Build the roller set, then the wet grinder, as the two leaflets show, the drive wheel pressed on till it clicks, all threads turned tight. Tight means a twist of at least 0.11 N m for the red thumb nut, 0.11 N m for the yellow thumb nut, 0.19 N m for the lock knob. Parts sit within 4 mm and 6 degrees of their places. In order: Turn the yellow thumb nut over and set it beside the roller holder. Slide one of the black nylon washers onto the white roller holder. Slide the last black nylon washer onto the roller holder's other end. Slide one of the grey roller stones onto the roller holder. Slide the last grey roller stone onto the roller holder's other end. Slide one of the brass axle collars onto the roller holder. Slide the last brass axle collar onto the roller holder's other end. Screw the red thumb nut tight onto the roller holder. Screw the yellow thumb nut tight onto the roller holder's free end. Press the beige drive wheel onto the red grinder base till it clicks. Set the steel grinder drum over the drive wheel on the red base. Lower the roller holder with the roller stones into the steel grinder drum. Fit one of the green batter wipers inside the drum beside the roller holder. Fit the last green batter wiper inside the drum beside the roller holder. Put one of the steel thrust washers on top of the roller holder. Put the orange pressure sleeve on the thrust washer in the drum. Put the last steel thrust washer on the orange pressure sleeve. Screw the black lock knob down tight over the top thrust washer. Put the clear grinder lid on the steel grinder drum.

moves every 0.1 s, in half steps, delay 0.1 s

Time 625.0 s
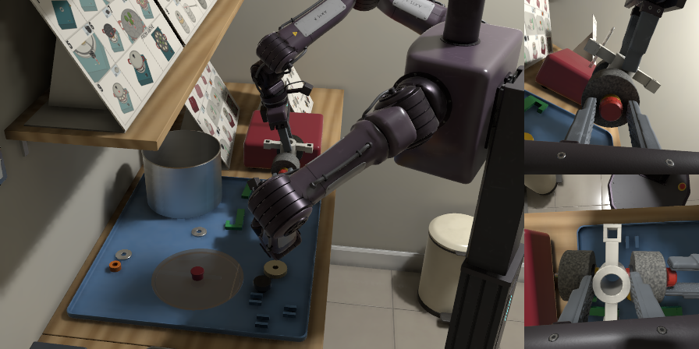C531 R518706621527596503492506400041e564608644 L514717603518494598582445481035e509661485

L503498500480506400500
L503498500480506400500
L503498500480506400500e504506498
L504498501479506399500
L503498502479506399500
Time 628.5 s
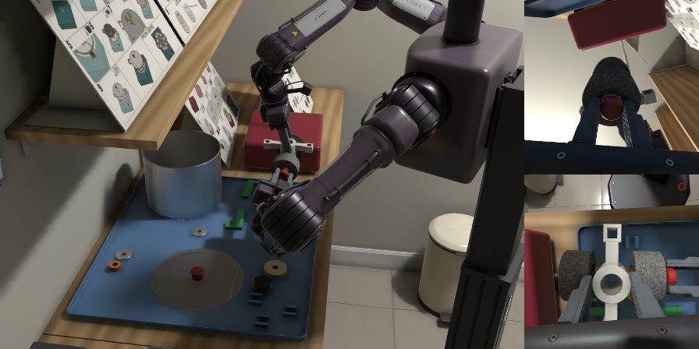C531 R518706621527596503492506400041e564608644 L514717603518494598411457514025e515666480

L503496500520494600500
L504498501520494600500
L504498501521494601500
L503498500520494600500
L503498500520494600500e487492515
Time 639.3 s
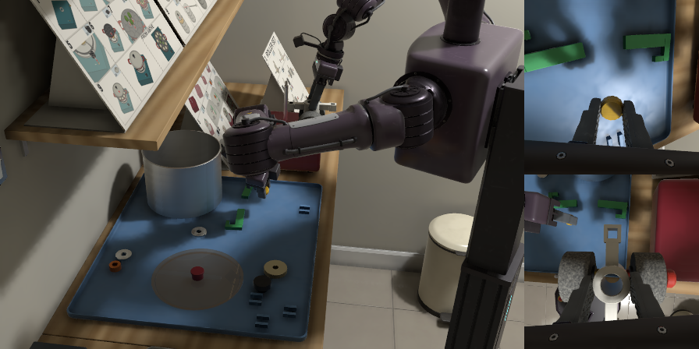C531 R532685638472596493500507600041e612597680 L502735609507592539532461586025e496647509

R480522476500502500500 L509486487516444464500
R482522477500504500500 L508486486514446463500
R482522477 L508486486513448460500
R482522477499502502500 L511484488515450459500
R482520477500504503500e458508483 L511484488514450456500
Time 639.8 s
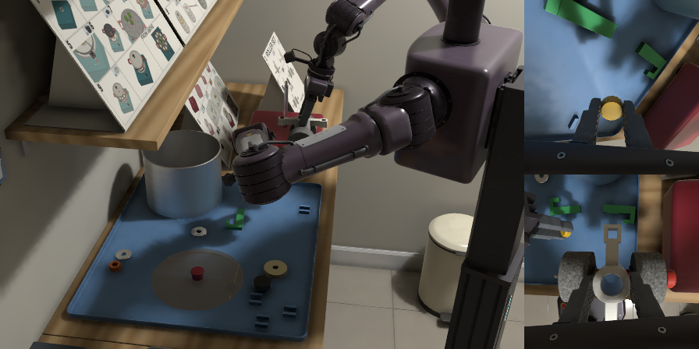C531 R526694631471596495504507600041e601599677 L504731605511581558463449578025e502651493

R483522478e458508483 L509486487512452455500
R482522477499502502500e460514484 L509484487512454452500
R482522477499502502500e461516482 L509484487512456449500
R486518482499502502500e467516484 L509484487512458449500
R489514485499502502500e473512486 L512484486513460448500
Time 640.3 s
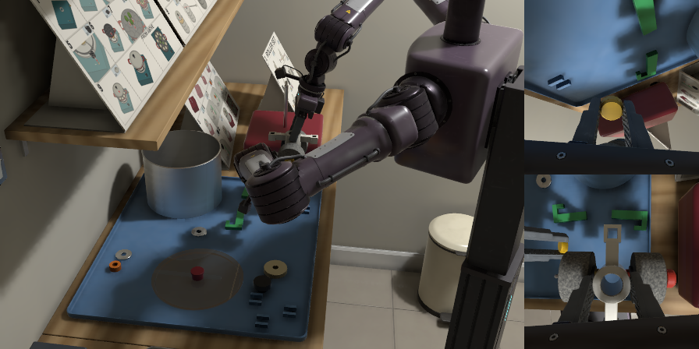C531 R520702625470595495506507600041e590602672 L505728602513568572419466547025e509653481

R494506491499502502500 L511484488512462445500
R499500494 L509484487511464444500
R501496498 L510484485509466443500
L509484487510468441500
L509484487510472441500
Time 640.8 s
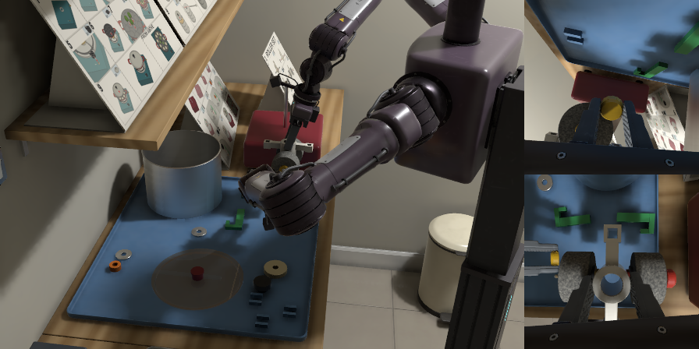C531 R517706622470595495507507599041e585604670 L507723598516550585402517508025e515652474

L510484485508474440500
L509482487510474438500
L509482487511478437500
L509484484509480435500
L509484484508482434500
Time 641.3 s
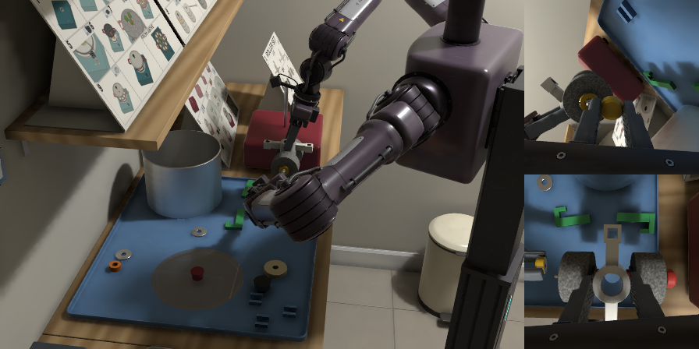C531 R517706622470595495507507599041e585604670 L509719594517531594429570490025e519652469

L510482485509486435500
L510482490508488437500
L510486500508492444500
L512490511506494453500e491516513
L513494524503496468500e489522519
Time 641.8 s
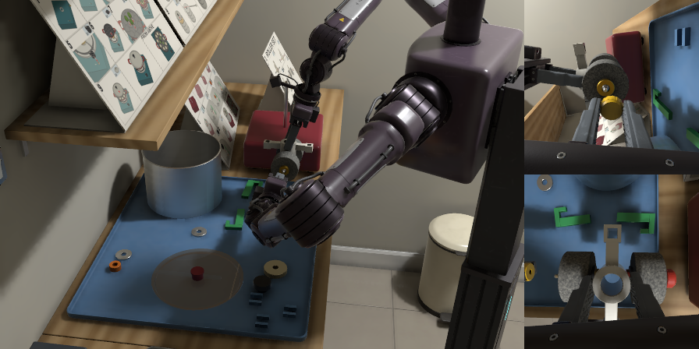C531 R517706622470595495507507599041e585604670 L511715591518514597477597490025e521654468

L511496530502498484500
L511500525500500493500
L508498516
L505498506
hold
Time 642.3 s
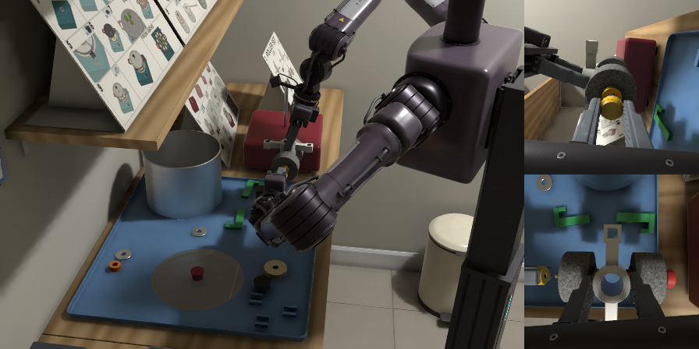C531 R517706622470595495508507599041e585604670 L513715597518507598499600493025e519658472

hold
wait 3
R506492502 L503498502
R507492505 L507498505
R507492505
hold
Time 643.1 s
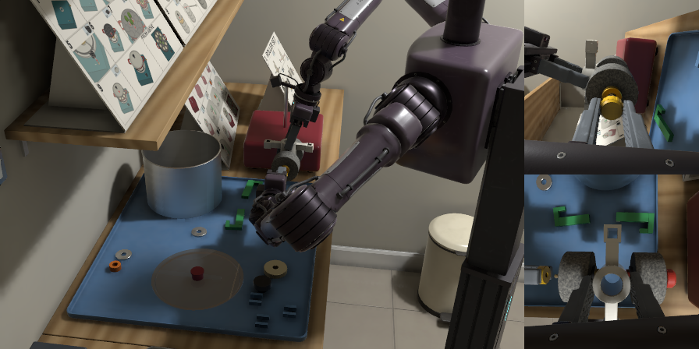C531 R517706622470595495507507599041e586604671 L513715598518507598499600493025e518658472

hold
hold
hold
L503498502500500500505
L504498505
L506498509502498501500
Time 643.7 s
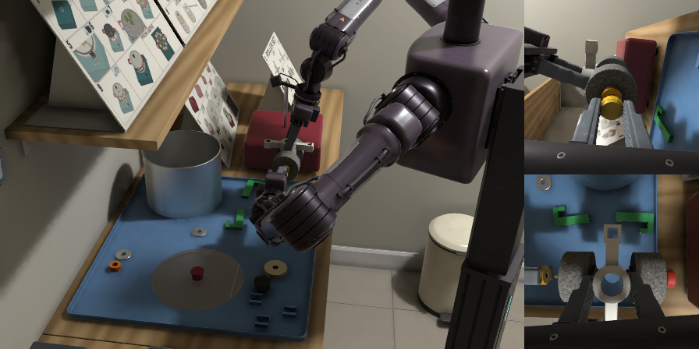C531 R517706622470595495507507599041e586604671 L513715598518507598499600493025e518659472

L506500509
L507500507
L505498506
L506498509
L506498509
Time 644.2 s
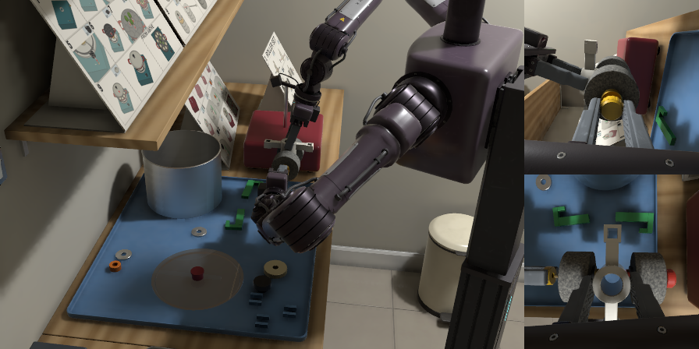C531 R517706622470595495507507599041e586604671 L514715601517506598499600494025e518660473

L506498509
L504498508
L504500505
L505498503501500508500
R504492498499500502500 L505498503509502546500
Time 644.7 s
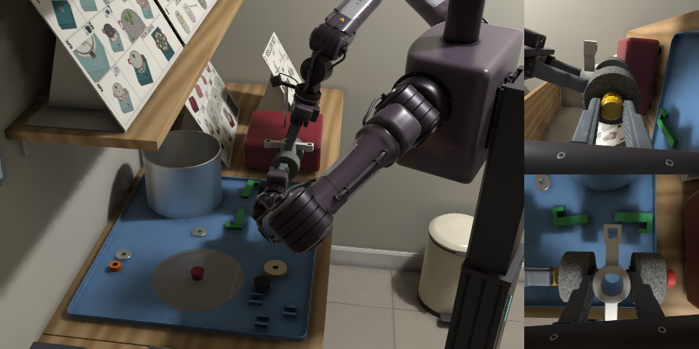C531 R517706623470595496508507599041e586604671 L514715603517506598498600494025e518661474

R504492498 L503498502517506586500
L503498502519508604500
L504498501519508607500e489492509
L506498502521508608500
L504498501521508608500
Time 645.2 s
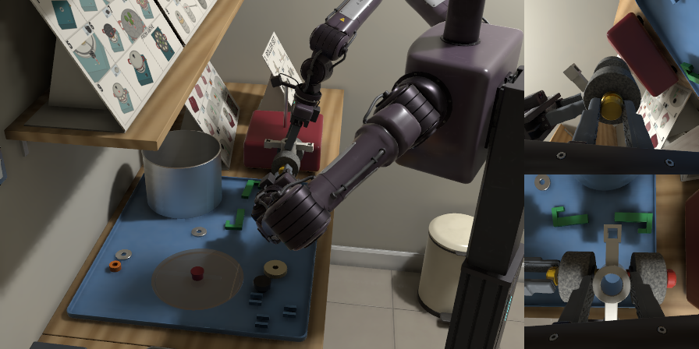C531 R517706623470595496508507599041e586604671 L514715603518506598424565510025e516660475

L504498501519508607500
L504498501519508607500
L506498502521508608500
L506498502521508608500e487492511
L503498502521508608500
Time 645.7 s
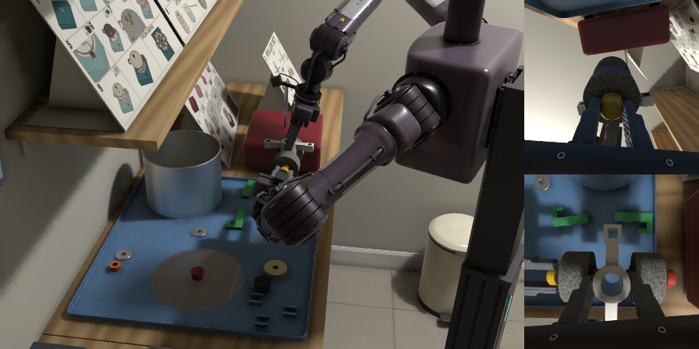C531 R517707623470595496508507599041e586604671 L514715603518507598405476520025e515659476

L503498502519508607500
L504500501519508607500
L504498501521508608500
L504498501521508608500
L503498502519508607500
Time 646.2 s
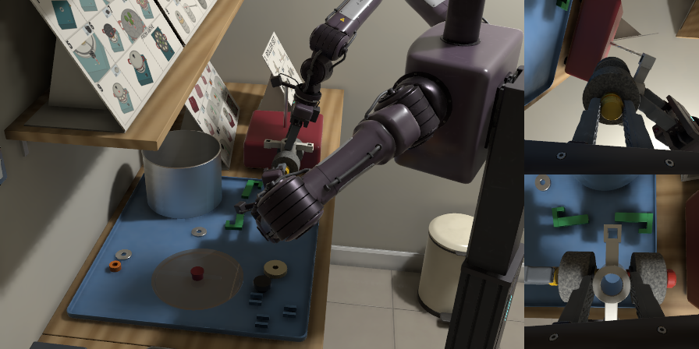C531 R517707622470595496508507599041e586604671 L514715603518508598484402511025e513657477

L503500502519508607500e489494512
L503500502521508608500
L503500502521508608500
L503500502519508607500
L503498502519508607500
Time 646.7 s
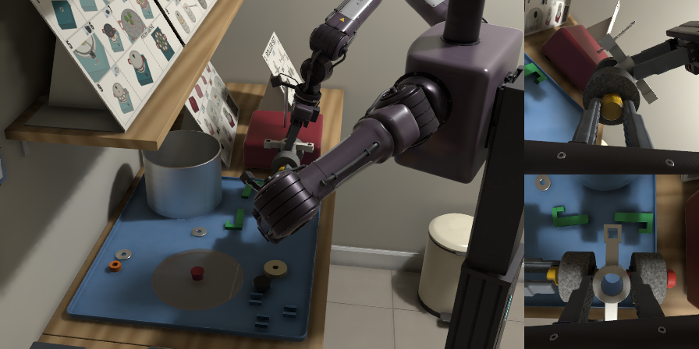C531 R517707623470595496508507599041e586604671 L514715603517508598576436492025e512656478

L504498501521508608500e489494512
L503498502521508608500
L503498502520506600500
L503498502512504563500
L504498501504502522500
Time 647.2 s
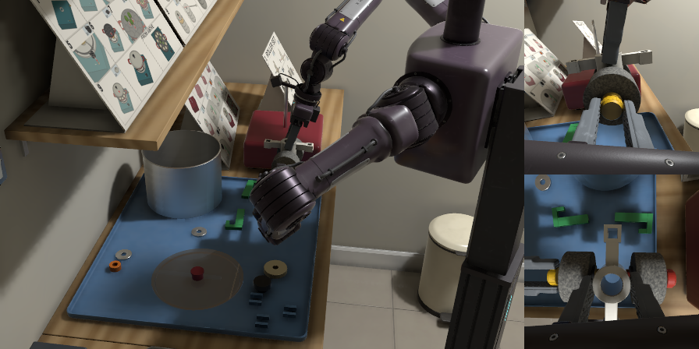C531 R517707623470595496507507600041e586604671 L514715603516507598595527482025e510654480

hold
hold
hold
hold
hold
